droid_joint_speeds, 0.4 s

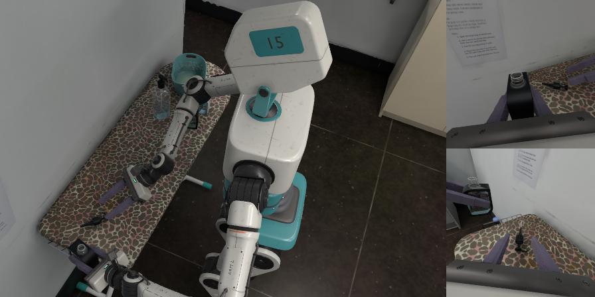R joints 61 4 -104 82 4 -43 -101, 515 173 777, 62 54 -58, 66 -75 0, 60. L joints -15 58 -11 98 -67 9 -63, 519 365 801, 85 -34 -41, -37 -93 0, 45. Torso joints 361. Base. Camera 48 920 2207, 8 -62 -78, -96 -25 10

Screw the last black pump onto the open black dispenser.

[0.00, 0.00, 0.00, 0.00, 0.00, 0.00, 0.00, 0.53, 0.00, 0.00, 0.00, 0.00, 0.00, 0.00, -0.01, 0.70, 0.000, 0.000, 0.000, 0.000]
